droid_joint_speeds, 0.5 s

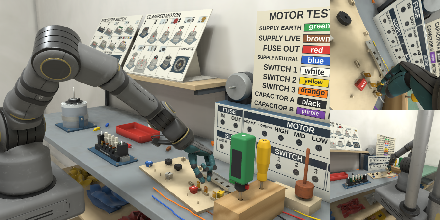R joints -93 -43 -115 119 -108 32 53, 458 -253 57, -5 -37 -93, 99 -15 0, 1, tips 12 29 104, 13 50 105, 5 36 62. Torso joints 503. Base. Camera -135 -810 442, 61 76 -23, 78 -63 0

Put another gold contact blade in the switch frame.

[-0.04, -0.09, -0.05, 0.00, -0.16, 0.04, 0.11, 0.98, 0.000, 0.000, 0.000, 0.000, 0.000, 0.000, 0.000, 0.000, 0.000, 0.000, 0.000, 0.000, 0.000]
